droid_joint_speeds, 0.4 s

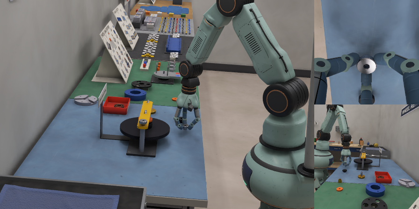R joints 39 28 121 9 26 -26, 311 -268 895, 1 0 -100, 93 -38 1, 25, tips 0 -21 146, 17 11 146, -17 10 146. Torso joints 301. Base. Camera 350 1487 1648, 5 -93 -36, -100 -7 6

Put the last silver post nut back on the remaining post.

[-0.10, -0.15, -0.27, -0.14, 0.41, -1.03, 0.93, 0.000, 0.011, -0.006, -0.012, -0.010, -0.010, 0.014, -0.006, -0.008, 0.000, 0.000, 0.000, 0.000]
